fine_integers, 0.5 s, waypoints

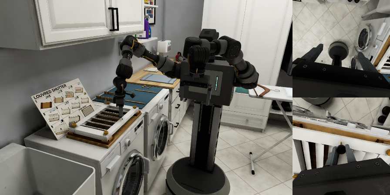R 503 -436 108, 0 0 -100, 86 51 0, 27. L 606 60 336, 0 0 -100, 0 -100 0, 110. Base. Camera 1479 280 692, -82 -44 -37, -48 88 0
50343,-43649,10811,15547,27258,20,2654,60583,6015,33564,-31413,-1,8,11000,0,0,0

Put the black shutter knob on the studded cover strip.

50084,-43141,9458,15547,27268,27,1764,60576,5980,33595,-31413,-2,5,11000,-7,4,4
